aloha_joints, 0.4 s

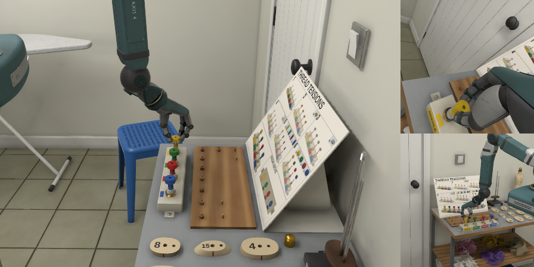R joints -16 59 120 -36 0, 505 142 84, 0 0 -100, 96 28 0, 18, tips 15 30 125, 21 64 126, 4 62 125. Torso joints 819. Camera 329 -836 615, 22 86 -46, 97 -25 0
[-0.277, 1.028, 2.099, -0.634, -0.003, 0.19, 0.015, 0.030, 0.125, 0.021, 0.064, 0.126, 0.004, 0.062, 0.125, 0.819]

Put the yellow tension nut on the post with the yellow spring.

[-0.277, 1.033, 2.096, -0.636, -0.003, 0.31, 0.014, 0.022, 0.125, 0.021, 0.072, 0.126, 0.004, 0.071, 0.125, 0.819]
